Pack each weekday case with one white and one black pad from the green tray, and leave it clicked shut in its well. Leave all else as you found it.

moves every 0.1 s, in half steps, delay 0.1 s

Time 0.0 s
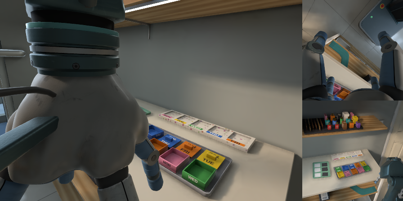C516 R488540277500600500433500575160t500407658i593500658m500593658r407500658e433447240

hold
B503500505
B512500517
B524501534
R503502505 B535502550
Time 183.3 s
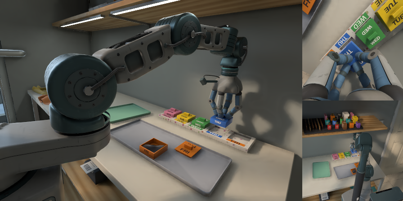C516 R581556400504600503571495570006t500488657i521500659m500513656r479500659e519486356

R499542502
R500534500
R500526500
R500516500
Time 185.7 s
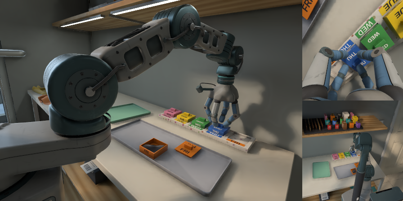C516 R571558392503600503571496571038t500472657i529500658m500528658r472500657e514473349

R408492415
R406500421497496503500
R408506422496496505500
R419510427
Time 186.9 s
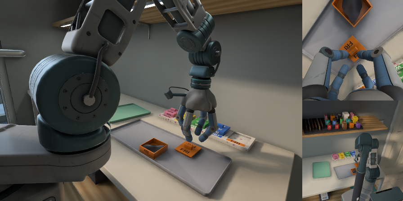C516 R542560366500600500568500573038t500472657i529500658m500528658r472500657e496454329

R484534503502500501500
R487534500
R494532500
R498526499
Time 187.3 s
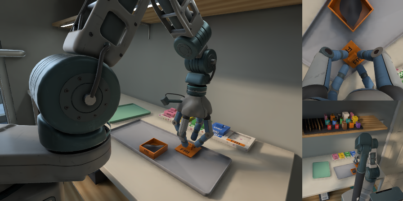C516 R539567366500600500568500573038t500472657i529500658m500528658r472500657e498455331

R500516500
hold
hold
R500500500t500506500i494500500m500494500r505500500
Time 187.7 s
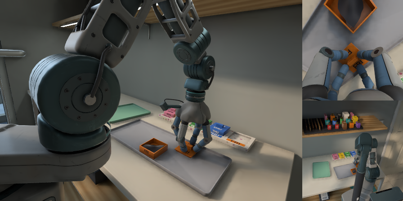C516 R539570366500600501568500573038t500472657i528500658m500528658r472500657e499456331

Rt500512500i488500500m500488500r511500500
Rt500512500i487500500m500488500r512500500
Rt500509500m500491500r501500500
Rt500500498i494500496m500497497r506500496
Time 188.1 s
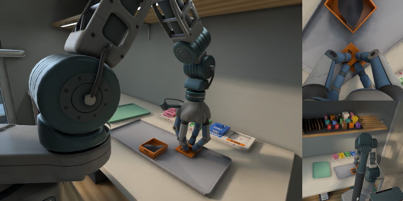C516 R539569366500600501568500573014t500484658i521500660m500517658r476500659e498456331

Rt500502496i487500491m500492493r514500492
Rt500507493i480500487m500485489r523500487
Rt500508495i479500488r523500488
Rt500502499i485500492m500494496r516500492
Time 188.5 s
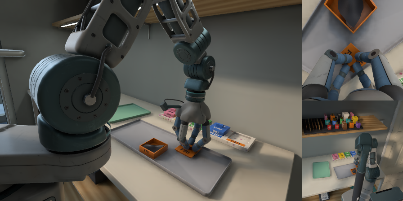C516 R539570366500600501568500573009t500486654i521500657m500513654r477500657e499456331

Rt500501500i486500493r515500493
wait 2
R492478499m500494497
R481456500
R453454497
R426468495498498499500t500503499i484500492m500493496r517500492
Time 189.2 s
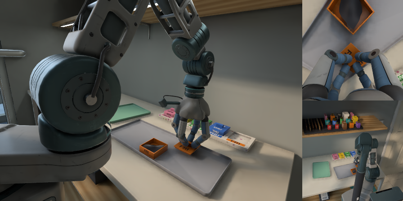C516 R534563366500600501568499573009t500486654i521500657m500513654r477500657e493452328

R413482495t500502499i485500493m500494497r515500493
R416490494499498502500t500503498i483500491m500492495r518500491
R430494496t500504497i481500490m500490494r520500490
R446496497t500506497i479500488m500488493r522500488
